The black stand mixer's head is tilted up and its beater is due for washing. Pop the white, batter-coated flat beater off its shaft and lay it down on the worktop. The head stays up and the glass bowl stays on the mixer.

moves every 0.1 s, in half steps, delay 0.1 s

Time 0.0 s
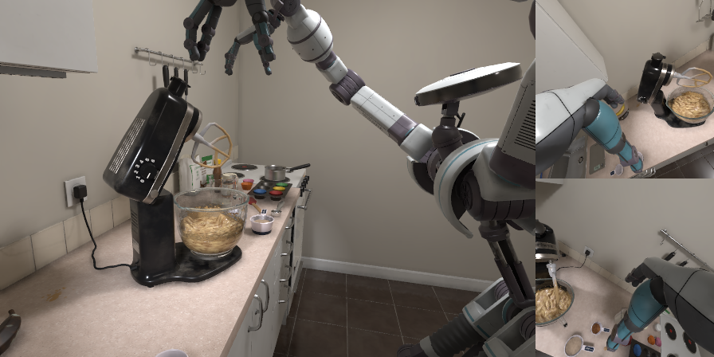C514 R481476556499600500402499521119t521486652i530630654m506630655e581487610 L481479423500600500598500478119t521514652i530370654m506370654e590468351

hold
Le506494504
Le515484509
Le521476515
L502500502t500499500i500501500m500501500e521476515
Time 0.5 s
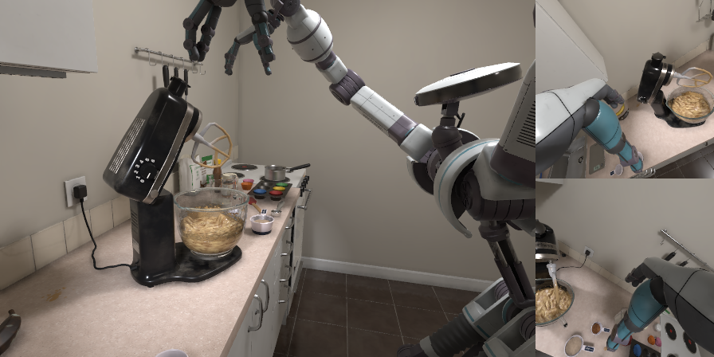C514 R481476556499600500402499521119t521486652i530630654m506630655e581487610 L481479423500600500598500478119t521514652i530370654m506370654e592466352

L501514512498508500500t500496501i500504501m500505500e502498502
L502530526496516500500t500493501i500507501m500508500e485514491
L499548538496524502500t500490501i500509501m500510500e479522487
L497558548498530504500t500489500i500510500m500510500
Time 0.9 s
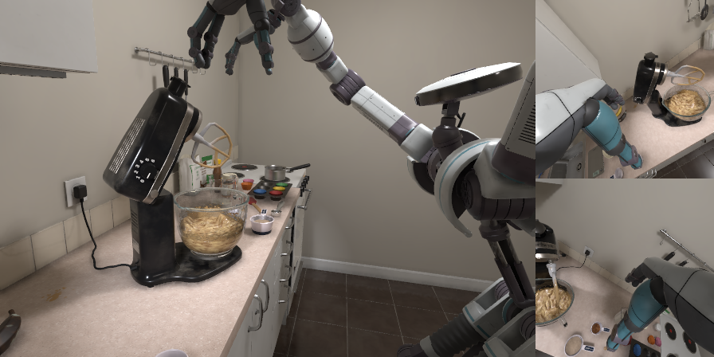C514 R482475556499600500402499521119t521486652i530630654m506630655e581487610 L481483427499600498596500471110t522508653i530377655m506376654e593465353

L500562556498534506500t500489500i500510500m500511500
L500564560501536508500t500490500i500510500m500511500
L500564562503536510500t500490500i500510500m500511500
L498564560505534512500t500489500i500510500m500511500
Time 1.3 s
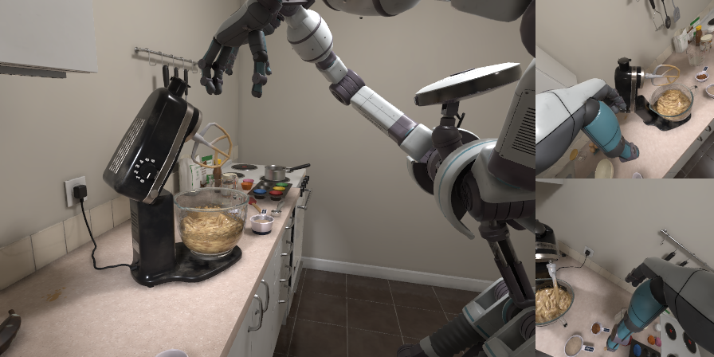C514 R482476556499600500402499521119t521486652i530630654m506630655e581487610 L481497439494600497585504447083t522494653i530390655m506390654e587471350

L496560556507532516500t500489500i500510500m500511500
L494558555509530519500t500490500i500509500m500505500
L494552551512530521500t500498500i500504500m500505500
L493546547514528523500t500498500i500503500
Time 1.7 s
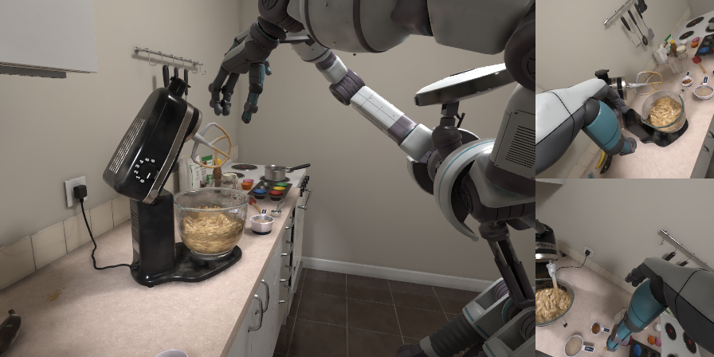C514 R481476556499600500402499521119t521486652i530630654m506630655e581487610 L479510453479598505567518428058t522481653i530403655m506402655e581481345

L493540543518524525500t500499500i500503500m500501500
L493536537520520527500t501485498i500512498m500505499
L492532531522518526500t500499500i500501500m500501500
L494528525524516526500t499502500i500497500
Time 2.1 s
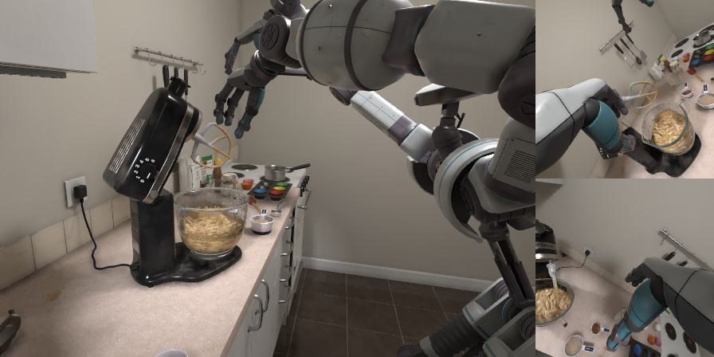C514 R481476556499600500402499521119t521486652i530630654m506630655e581487610 L477517461465592519551536422045t522474653i530411654m506406654e578489341

L493524519526512526500t499506501
L495518514530510524500
L495514510532508522500
L494514506532508520500
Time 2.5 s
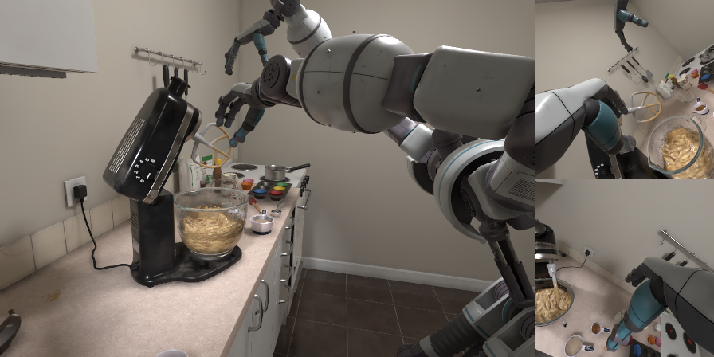C514 R481476556499600500402499521119t521486652i530630654m506630655e581487610 L475521466450576542534562429054t521479653i530405655m506405654e578504333

L498512506527506518500e509514489
L498510506523506516500e521460507
L500506506521506517500e517452513
L498508504523504518500
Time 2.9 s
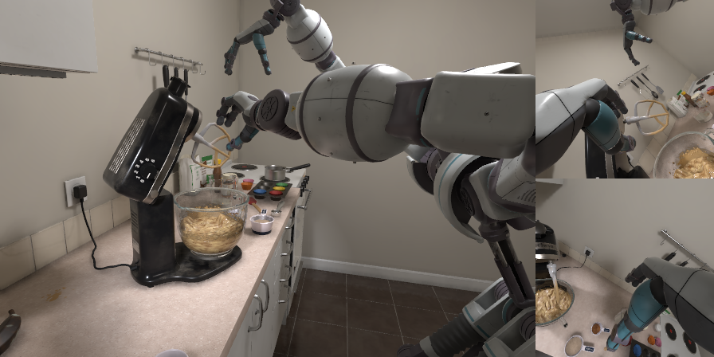C514 R481476555499600500402499521119t521486652i530630654m506630655e581487610 L474523467445562556523576439054t521479653i530405655m506405654e580503332

L494510504526504522500
L490514505526506526500
L490516507524508528500
L491518513518508531500
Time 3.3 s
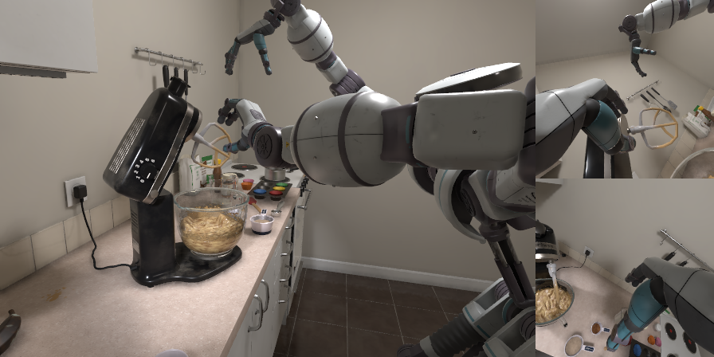C514 R481476555499600500402499521119t521486652i530630654m506630655e581487610 L473524469438537569504589455054t521479653i530405655m506405654e576506333

L489516521512506533500
L484518531509502535500
L477518538505498536500
L471518536502494532500
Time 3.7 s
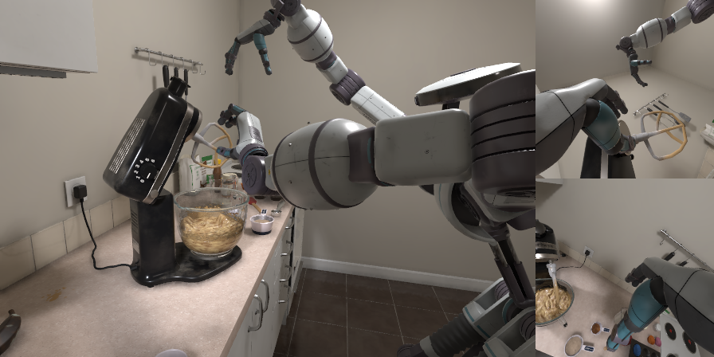C514 R482475556499600500402499521119t521486652i530630654m506630655e581487610 L471526474433518572482591462054t521479653i530405655m506405654e568507337

L472514534502494528500
L476510528502492524500
L482504523503492518500
L489502513
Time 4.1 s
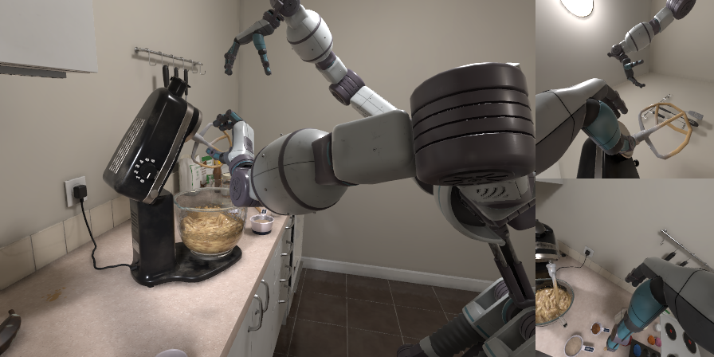C514 R481476556499600500402499521119t521486652i530630654m506630655e581487610 L464529481427503569467586461054t521479653i530405655m506405654e556506346

hold
L502500498500500500500
R500500498 L502500498
hold
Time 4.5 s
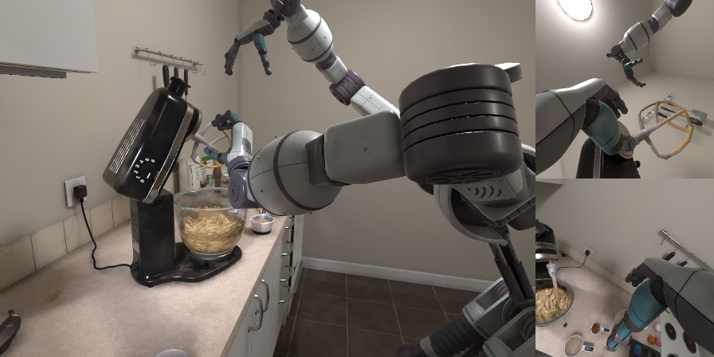C514 R481476556499600500402499521119t521486652i530630654m506630655e581487610 L464529482427501568465586462054t521479653i530405655m506405654e553506349

hold
L487500511t500499500i500501500m500501500
L473500520498500500500t500498500m500502500
L462502529t500495500i500502500m500501500
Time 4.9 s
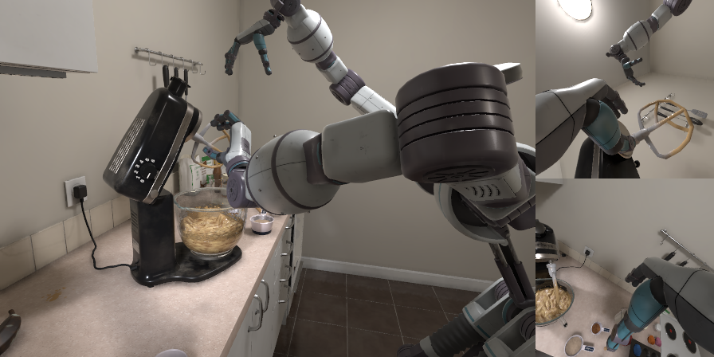C514 R482476556499600500402499521119t521486652i530630654m506630655e581487610 L461529484427501568465585461052t521479653i530406655m506406654e551505351

L456502533498498500500t501489498i500506499m500502499
L456502535498498500500t500498500i500503500m500502500
L458500533t500494499i500504500m500503500
L464502529498500500500t499503501i500500501m500500501
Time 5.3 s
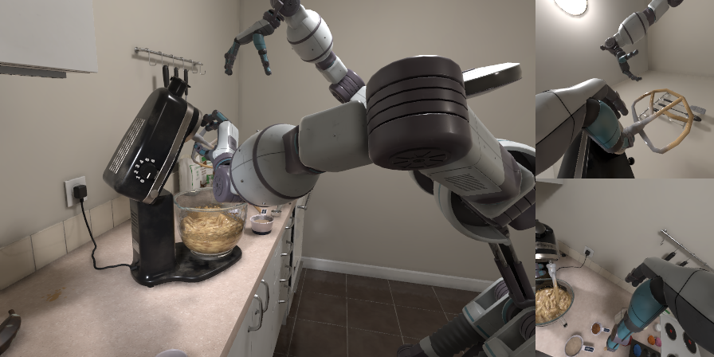C514 R481476556499600500402499521119t521486652i530630654m506630655e581487610 L453529490426502568466585460043t522472653i530410654m506408654e546504358

L470500526t500501500i500501500m500503500
L479500520t500497500i500503500m500502500
L485500513500498500500t501487498i500509499m500505499
L492500507t500498500i500502500m500502500
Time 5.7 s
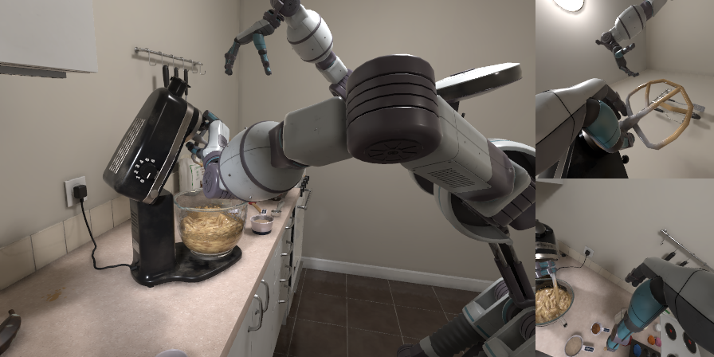C514 R481476556499600500402499521119t521486652i530630654m506630655e581487610 L447529496427502568465585460038t522470653i530412654m506410654e540503365

L496500502t500499500i500503500m500504500
Lt499505501i500503500m500504500
Li500504500m500505500
Li500504500m500504500
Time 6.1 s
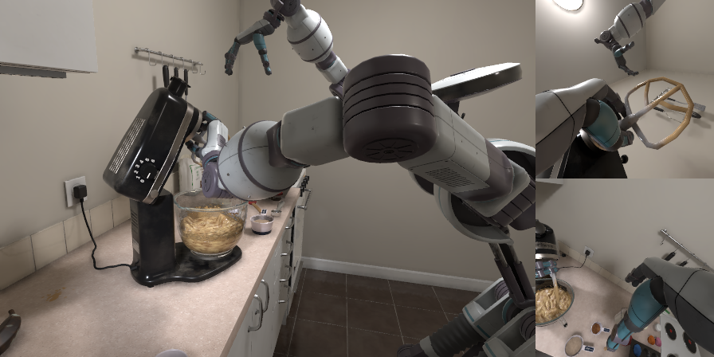C514 R481476556499600500402499521119t521486652i530630654m506630655e581487610 L446529496426502567465585460032t521469653i530418654m506415654e539503367

Lt500501500i500504500m500504500
Li500504500m500504500
Li500504500m499500500
Li500504500m500499500
Li500502500m500499500
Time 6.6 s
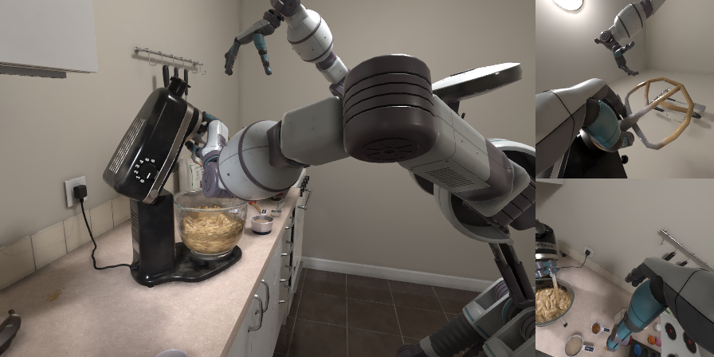C514 R482476556499600500402499521119t521486652i530630654m506630655e581487610 L446529496426502567465585460029t521470653i529423655m506419655e539503367

L500502500t502481496i500511496m500507498
L500504502t504463488i500523491m500513495
L502506504t506453479i500531485m501517493
L506506506
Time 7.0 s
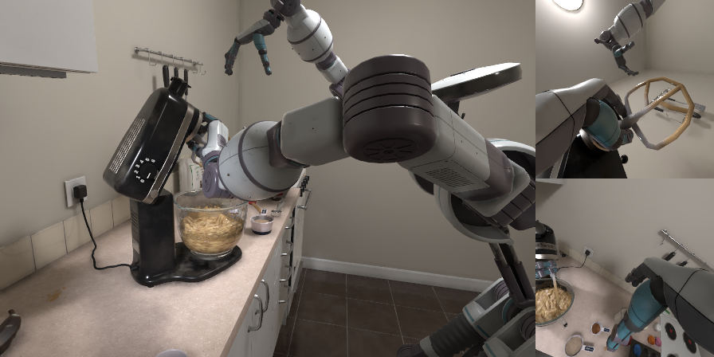C514 R481476556499600500402499521119t521486652i530630654m506630655e581487610 L446529496426502567466585460021t522464652i530425654m505421654e539503367

L511506507t505456480i500531486m501518493
L515510511t505462484i501527488m501515494
L519514515t506461484i502528488
L523516518t509457480i504531486m501517493
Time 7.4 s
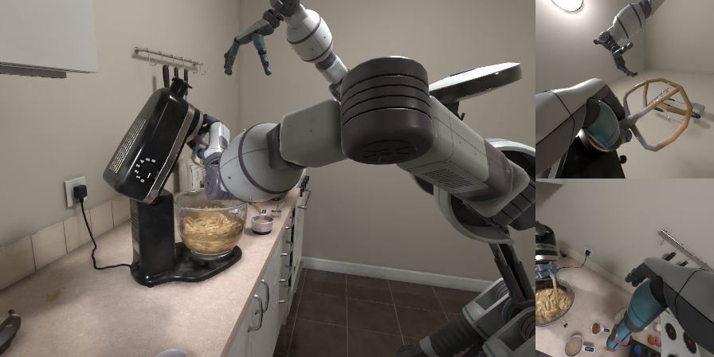C514 R481476555499600500402499521119t521486652i530630654m506630655e581487610 L447531497426502567466585460020t518463652i524425653m506421654e539503367

L528520522t509454479
L532522524
L534518522
L525504510t511454478m499518492
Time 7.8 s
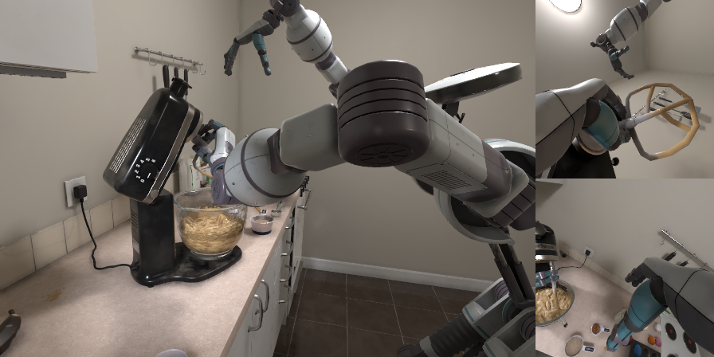C514 R481476556499600500402499521119t521486652i530630654m506630655e581487610 L453535501426502567466585459019t516464652i530429653m507421654e538504367

L520498495
L517498489
L509496491
hold
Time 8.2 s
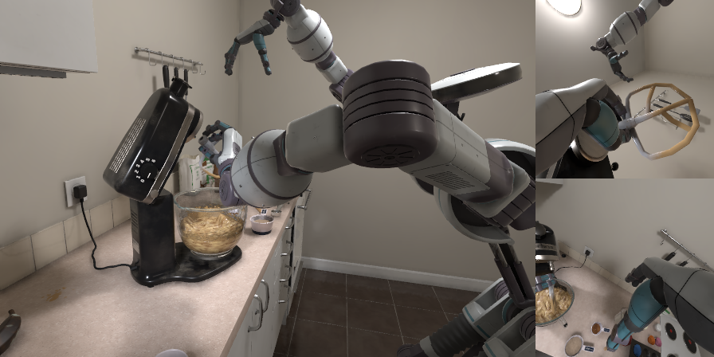C514 R481476555499600500402499521119t521486652i530630654m506630655e581487610 L456535500426502567465585459019t517464652i530429653m506421654e539504366

hold
hold
L519502481
L539502457498500496500
